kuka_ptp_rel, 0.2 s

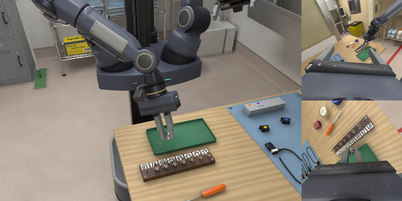R joints 6 49 36 98 101 -41 104, 564 -35 84, 45 16 -88, -43 -83 -37, 17. L joints 22 -40 -21 141 60 57 49, 299 249 332, 85 -48 -20, -52 -78 -34, 110. Torso joints 529. Camera 1107 -177 625, -79 14 -60, 19 98 -2

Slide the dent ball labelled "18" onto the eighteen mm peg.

R: PTP_REL {A1 3.54, A2 1.44, A3 2.65, A4 -4.89, A5 8.62, A6 -2.63, A7 -5.02}
R: GRIP(12.2)
